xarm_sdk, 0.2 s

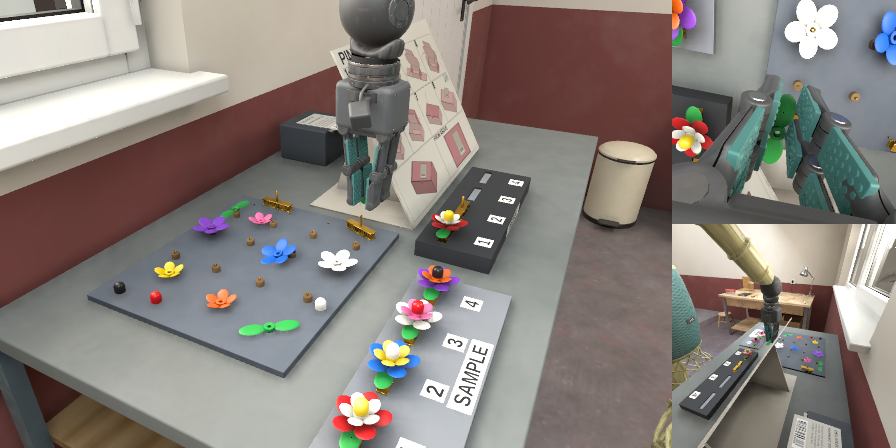R 648 -114 109, 0 0 -100, 92 -39 0, 16. Base. Camera 594 530 404, 13 -87 -48, -99 -16 1
arm.set_servo_cartesian([648.2, -114.2, 108.7, 179.9, 0.1, 66.8])
arm.set_gripper_position(118)
base.move(0.0, 0.0, 0.0)

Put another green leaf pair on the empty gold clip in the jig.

arm.set_servo_cartesian([597.9, -138.0, 108.8, 180.1, -0.4, 69.1])
arm.set_gripper_position(112)
